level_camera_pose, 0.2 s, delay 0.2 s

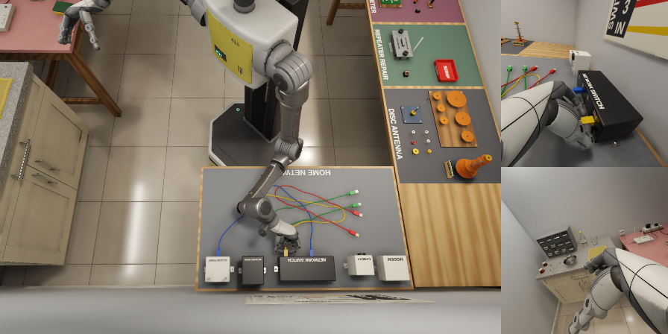R -554 842 726, -16 63 -76, -96 8 27, 104, tips 9 -10 133, 25 112 135, 7 113 135, -11 113 131. L 162 1243 83, 0 74 -67, -100 -3 -3, 7, tips 17 -34 122, 19 -67 123, 7 -48 68, -11 -46 60. Base. Camera 1277, 2 94 33, 100 -2 0
R361710432484563424404508527104t500500500i500500500m500500500r500500500 L541811271500574433400497497007t500500500i500500500m500500500r500500500 B500500500

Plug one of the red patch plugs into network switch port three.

L542804275503574433400497492007t500501500i499499500m500501507r500501506
